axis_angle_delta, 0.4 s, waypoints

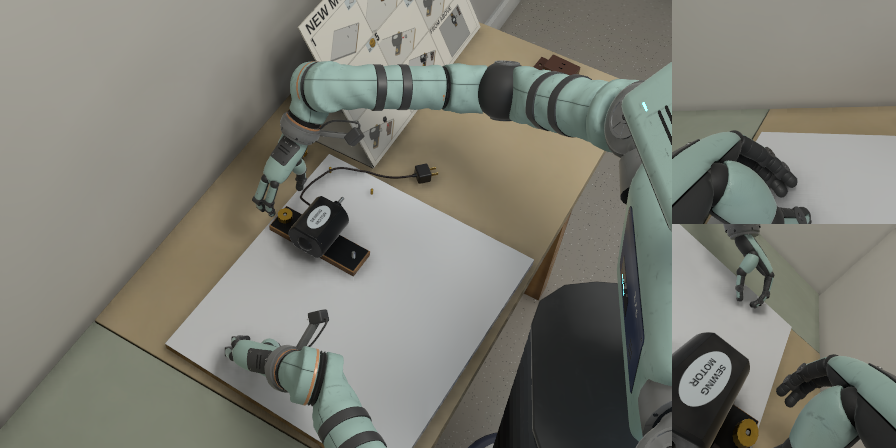R 572 -306 91, 0 0 -100, 64 77 0, 54, tips 13 6 105, 20 73 105, 5 71 105. L 586 -68 33, 6 -62 -78, -100 -8 -2, 20, tips 12 -23 104, 17 -55 105, 3 -56 105. Base. Camera 393 618 1336, 6 -58 -82, -99 -10 0

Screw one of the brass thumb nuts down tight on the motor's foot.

right position: 0.2 0.0 -0.2; rotation: 0.09 1.00 0.00 0.1; gripper: 3.9; thumb: 0.0 0.7 0.0; index: 0.0 -0.9 0.0; middle: 0.0 -0.8 0.0
left position: 0.0 0.1 -1.3; rotation: 0.21 0.97 0.11 1.1; gripper: 2.9; thumb: 0.0 0.0 0.0; index: 0.0 0.0 0.0; middle: -0.4 -1.8 0.5
base: 0.0 0.0 0.0
